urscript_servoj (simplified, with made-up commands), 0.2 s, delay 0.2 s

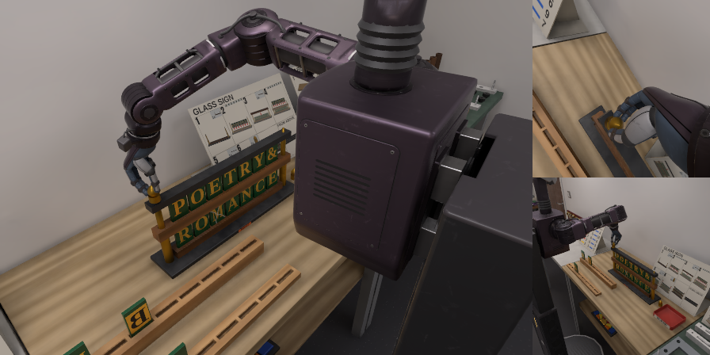R joints 99 11 -116 83 90 -61 61, 513 33 243, -40 -8 -91, 89 18 -41, 19, tips 14 24 104, 20 54 105, 5 56 106, -8 34 49, -18 34 44. Torso joints 855. Base. Camera -86 394 729, 50 -65 -58, -80 -60 -1
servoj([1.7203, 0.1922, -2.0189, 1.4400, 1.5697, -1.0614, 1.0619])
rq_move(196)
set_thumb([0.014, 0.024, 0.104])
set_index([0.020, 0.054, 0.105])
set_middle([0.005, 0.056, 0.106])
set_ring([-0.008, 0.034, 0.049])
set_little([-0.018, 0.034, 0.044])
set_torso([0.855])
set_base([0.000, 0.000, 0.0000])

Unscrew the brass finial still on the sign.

servoj([1.6303, 0.2115, -1.8918, 1.3576, 1.6913, -1.0584, 0.0200])
rq_move(243)
set_thumb([0.013, 0.044, 0.097])
set_index([0.018, 0.043, 0.102])
set_middle([0.005, 0.044, 0.101])
set_ring([-0.008, 0.035, 0.048])
set_little([-0.018, 0.034, 0.043])
set_torso([0.856])
set_base([0.000, 0.000, -0.0002])
